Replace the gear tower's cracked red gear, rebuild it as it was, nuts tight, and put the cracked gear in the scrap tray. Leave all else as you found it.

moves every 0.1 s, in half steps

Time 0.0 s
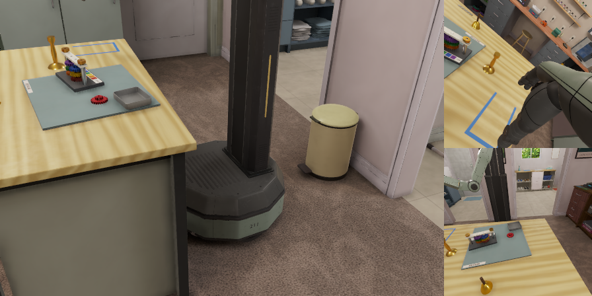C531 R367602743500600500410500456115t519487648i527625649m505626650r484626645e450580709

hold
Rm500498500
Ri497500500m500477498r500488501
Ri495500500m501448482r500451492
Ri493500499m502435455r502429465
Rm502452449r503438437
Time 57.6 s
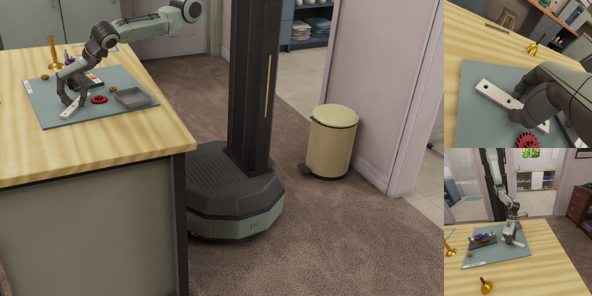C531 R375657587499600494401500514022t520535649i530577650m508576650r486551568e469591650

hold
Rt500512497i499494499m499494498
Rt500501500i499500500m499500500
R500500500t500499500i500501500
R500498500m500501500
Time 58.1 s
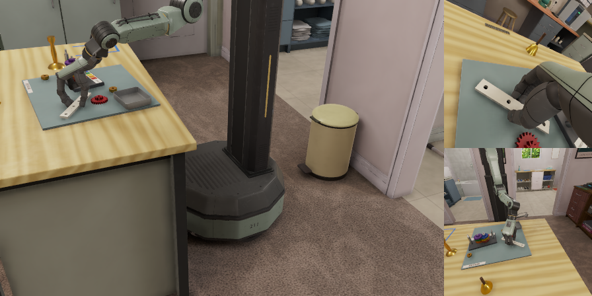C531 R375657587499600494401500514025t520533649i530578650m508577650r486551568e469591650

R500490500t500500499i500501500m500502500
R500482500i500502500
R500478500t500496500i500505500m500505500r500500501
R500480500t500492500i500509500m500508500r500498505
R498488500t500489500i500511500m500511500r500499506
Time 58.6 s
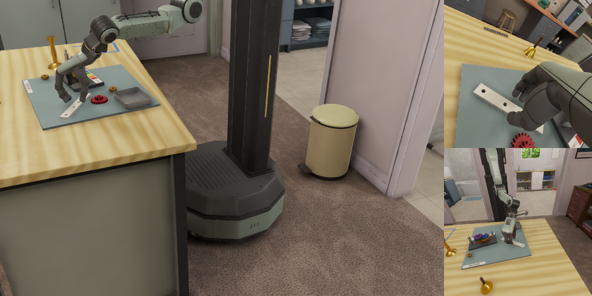C531 R376653587499600493401500514034t519530649i530583650m508582650r486551569e469591650

Rt500490500i500510500m500510500r500499506
Rt500493500r500499506
Rr500499506
Rr500499505
hold
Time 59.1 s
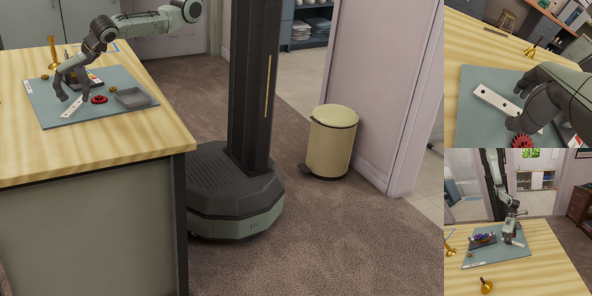C531 R375653587499600493401500514054t519520648i530593650m508592650r486549579e469591650

Rt500496501i499505501m500495497
Rt500487502i496515502m499479485
Rt500476501i494525500m499463463
Rt500473498i493526497m500467453
Rt500480497i493517496m501482460
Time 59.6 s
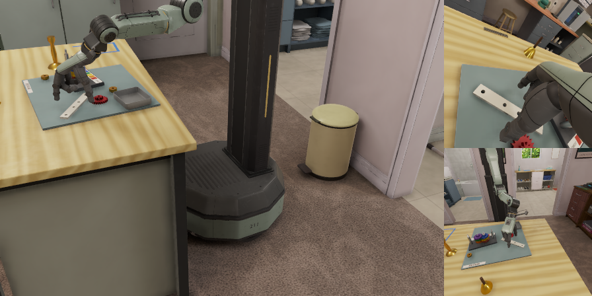C531 R375653587499600493401500514070t519497650i525617651m507557615r486549580e469591650

Rm501498478
Rm501499489
Ri499501500m500500494
hold
hold
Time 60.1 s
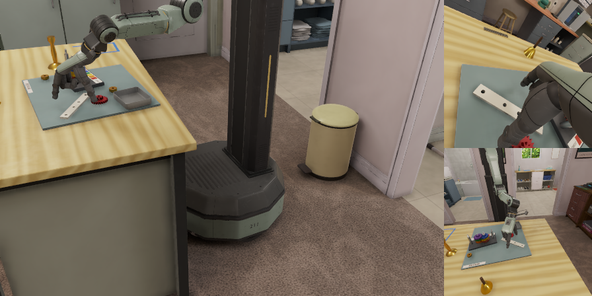C531 R375653587499600493401500514083t519487647i520626648m508553590r486549580e469591650

R500484502500496500500t500501500i499493502
R499468504500490500500t500504501i500490502
R497458511500484500500t500507501i500487501
R497454519500480500500t500510501i500488500
R495454530500480500500t500511501i500490500
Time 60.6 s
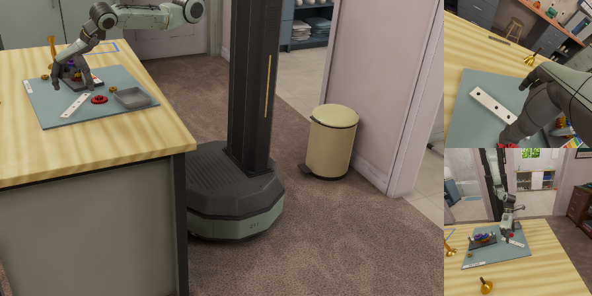C531 R375644590500600493400500502069t519494649i520611650m508553590r486549580e470592653

R491460537500480500500t500511500i500490499
R490464542500480500500t500511500i500490493
R489470548500480500500t500510499i501489487
R490476550500480498500t500509496i502490484
R488478550500482498500t500510489i502491487
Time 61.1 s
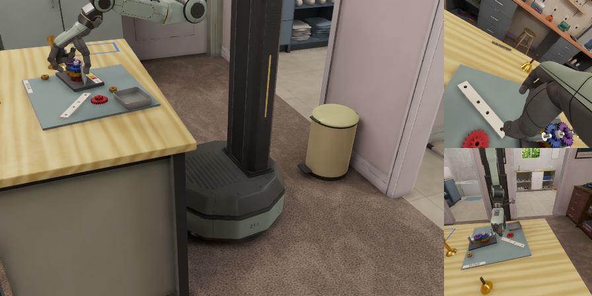C531 R372634603501600493402500481041t520512647i521591635m508553590r486549580e473594660

R489482552500482500500t502511483i502491493
R489486554500480500500t502509483i501490497
R489490554500480500500t502508489i501494499
R487492555500480500500t501509496i501496500
R487494555500480500500t500504501i500499500
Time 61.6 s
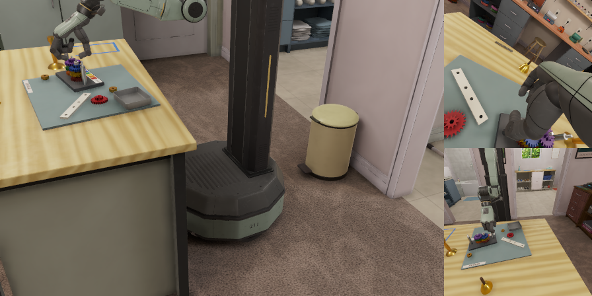C531 R369631618503600493407500463021t522527629i523581630m508553590r486549580e473594665

R487496555500480500500t499500502i500496499m500500499r500500499
R487500555502482500500t500499500i500499500m500499500r500499500
R487504555502482500500t500503499
R489508554500480500500t501503498i500499500
R489512552500480500500t501508497i501494497m500500497r500501497
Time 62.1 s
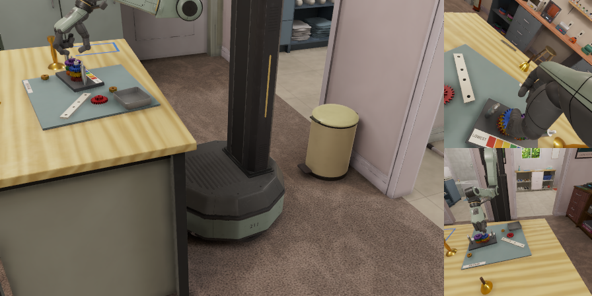C531 R365631634503600494416500446017t522530629i523579630m508552589r486548580e470594668

R492516541500484500500t500502500i500501500m500501500r500501500
R494520526500488500500t500501501
R497512511t500499501r500500502
R499504502502498500500m500500501
hold
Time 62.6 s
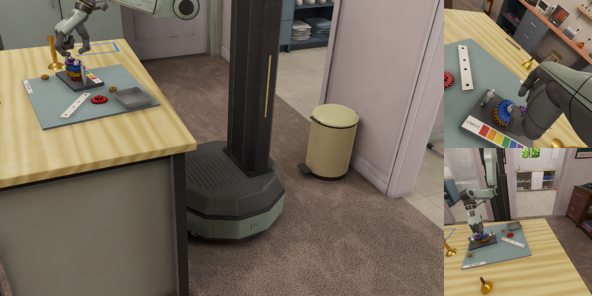C531 R364635639504600495421500439015t522532629i523581630m508553590r486549580e467593670

hold
R500510500
R500520502
R500532502
R500536500
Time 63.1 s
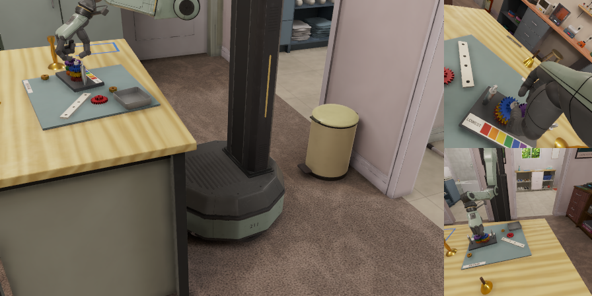C531 R364640639504600495421500439015t522532629i523581630m508553590r486549580e468593670

R500530500
R500518500
R500510500
hold
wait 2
Rt500503500i500497500
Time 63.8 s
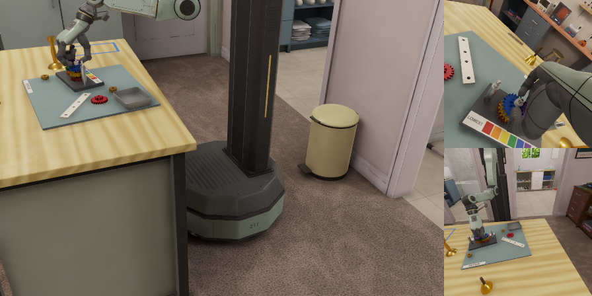C531 R364644639504600495421500439015t522532629i523581630m508553590r486549580e468594670

Rt500505500i500495500
hold
Ri501495500
Ri501495500
Rt500501500i501495500
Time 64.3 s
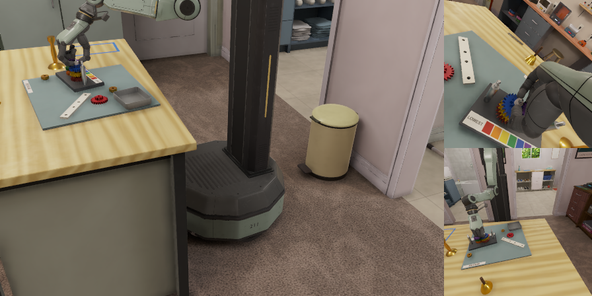C531 R364644639504600495421500439006t522537629i524573631m508553590r486549580e468594670

Rt499502500i500495500
Rt500503500i500495500
Rt499500500i499500500
Rt500500499i500498499m500500499r500500499
Rt501503498i501496497m500500496r500500496
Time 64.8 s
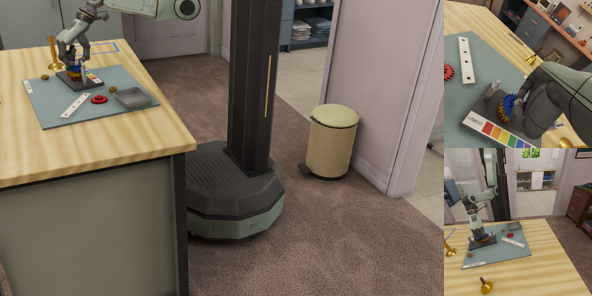C531 R364644639504600495421500439005t522538629i524571631m508553590r486549580e468594670

Rt501504498i501495497
Rt501505498i501494497m500500496r500500496
Ri501494498m500500496r500500497
Rm500500496r500500497
Rm500500496r500501497
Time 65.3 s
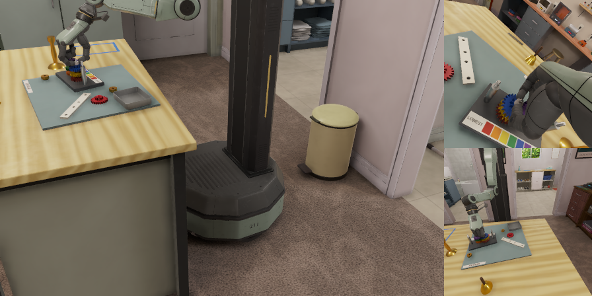C531 R364644639504600495421500439003t522539628i524570631m508553583r486549574e468594670

Rm500500496r500501497
R502494500m500500496r500501497
R502486500
R502472501m500501497r500501497
R500456502
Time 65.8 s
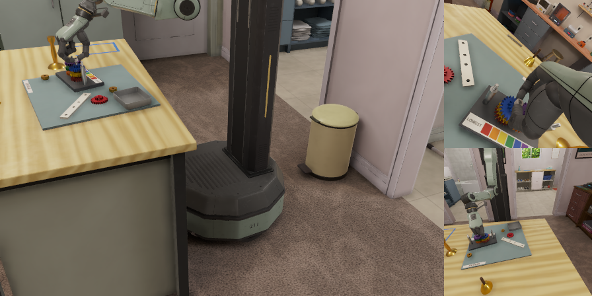C531 R364639639504600495421500439004t522539628i524570631m508553577r486550569e468594670

R512452499
R533458492t500505499i501494497r500501499
R558474485
R579494480
R587514478
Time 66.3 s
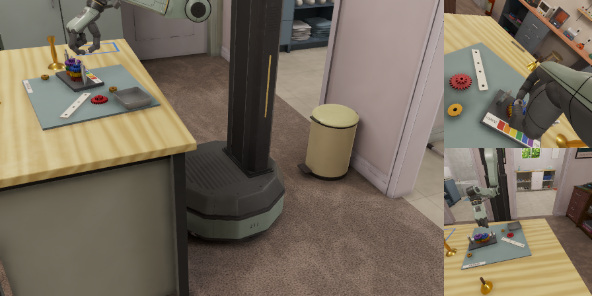C531 R379632635504600495420500439004t522539629i524570631m508554576r486552568e478595670

R587532478
R578550480
R566566483
R550578487
R537586491
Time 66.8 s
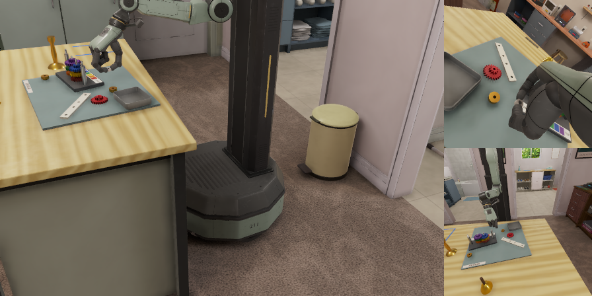C531 R397649631504600495420500439004t522539629i524570631m508554576r486552568e499596673

R524578496500502500500
R510560498
R504544499
R500528500
R500514500
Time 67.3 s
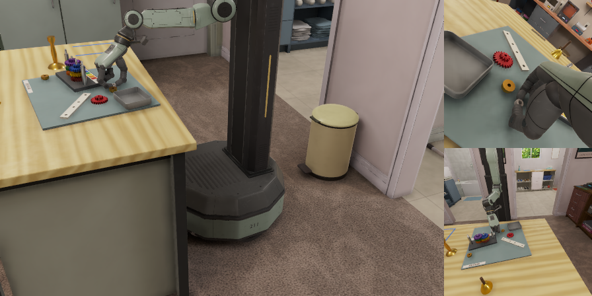C531 R399663630504600495420500440004t522539629i524570631m508554576r486552568e501596674

R500506500
hold
hold
Rt501503499i501497499
R500500500500498500500t500501500i500499500
Rt500499500i500501500
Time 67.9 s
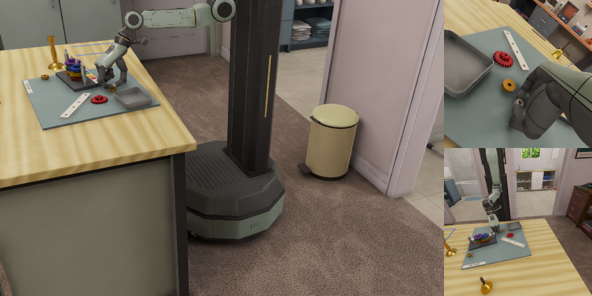C531 R399663630504600495420500440004t522538629i525570631m508554576r486552568e501596674

Rt500499500
R500500500500502500500t500499500i500502500
R500496500t500498500
R500484500t500495500i499506500m500500501r500500501
R498466500t500491501i498510499m500499506r500498505
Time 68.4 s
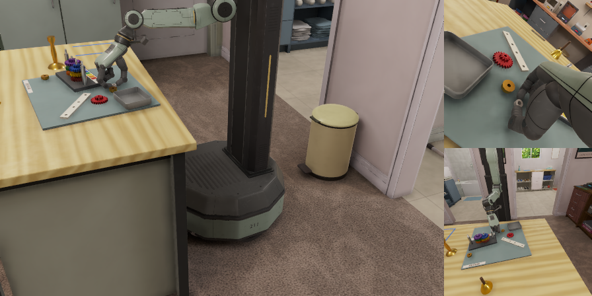C531 R399662630504600495420500440007t522536629i524572631m508554576r486552568e502596674

R495438503t500490501i498512499m500500507r500499506
R487412505t500493500i499509500m500500507r500499506
R470402512t500498499m500500507r500499506
R451406519m500499506r500499505
R431420528r500499504
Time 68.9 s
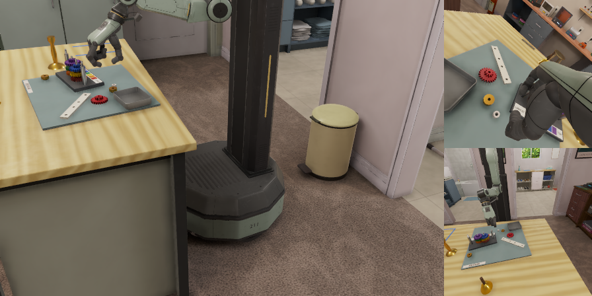C531 R393639633503600495420499440023t522526629i522585630m508553587r486549577e496596672

R416438534500498498500
R405460539m500500501
R399480542
R403500541
R412516537
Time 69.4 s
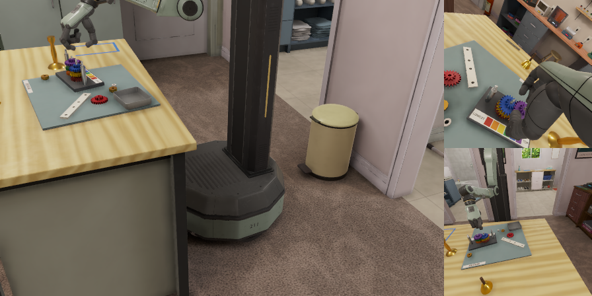C531 R370630642505600494420500439023t522527629i522585631m508552589r486549579e469594671

R440524525
R468524512t501501500
R489516505
R498504500
hold
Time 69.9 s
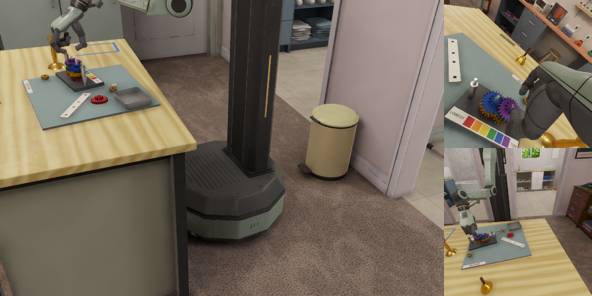C531 R358635647505600494420500439022t522527629i522585631m508552589r486549579e461592672

hold
R500510498
R501520498
R501532498
R500536500
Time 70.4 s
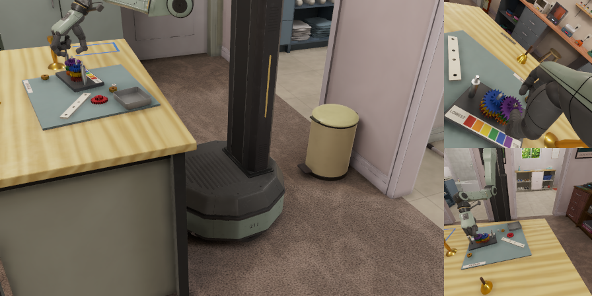C531 R358639647504600494420500439022t523528629i522585631m508552589r486549579e462592672

R500530500
R500520500
R500510500
hold
hold
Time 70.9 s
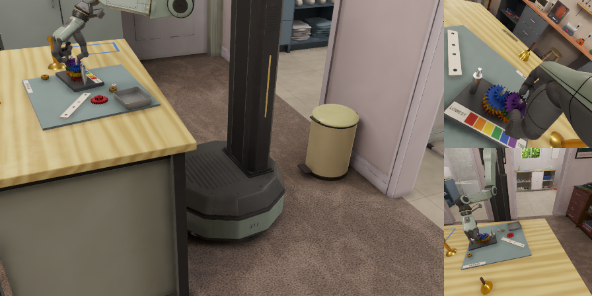C531 R358644647504600494420500439022t523528629i522585631m508552589r486549579e463592672

Rt500501500i500498500
Rt500505500i501495500
hold
Ri501495500
Ri500495500
Ri500495500
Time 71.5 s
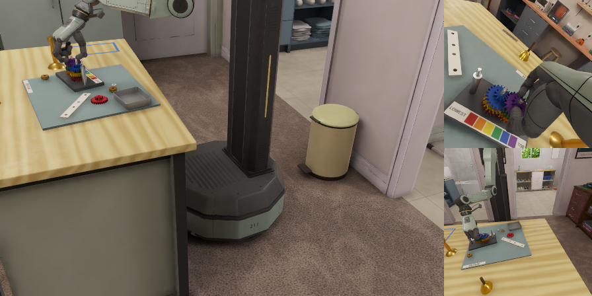C531 R358644647504600494420500439015t523532629i523579631m508552589r486549579e463592672

Rt499502500i500495500
Rt500503500i500499500
Rt500504500i500501500
Rt501502499i501497498m500500499
Ri501495498m500500497r500500498
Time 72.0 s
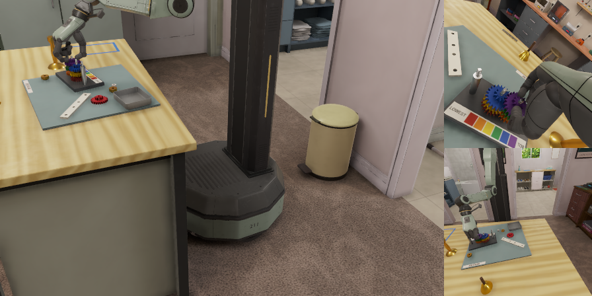C531 R358643647504600494420500439011t522535629i523577631m508552589r486549579e463592672

Rt500501499i501494498m500500496r500500496
Rt500502499m500500496
Rt500503499m500500497r500500497
Rm500500498
hold
Rm500500499
